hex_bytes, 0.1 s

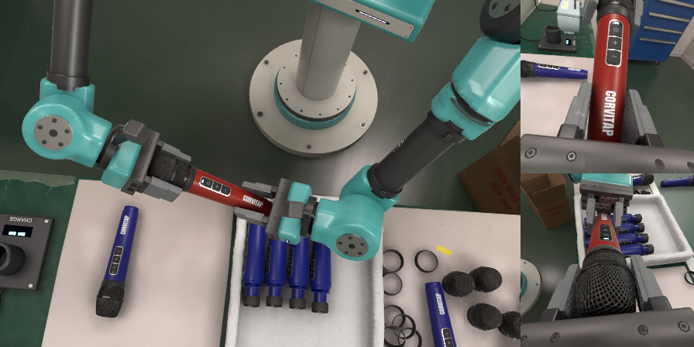R -130 672 211, 85 46 -26, -15 -27 -95, 51. L -15 722 184, -95 15 28, 29 -1 96, 36. Camera 1664, 1 95 31, 100 -1 0

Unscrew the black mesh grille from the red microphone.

7FC8038068037FF66186D800800801800800800BA9
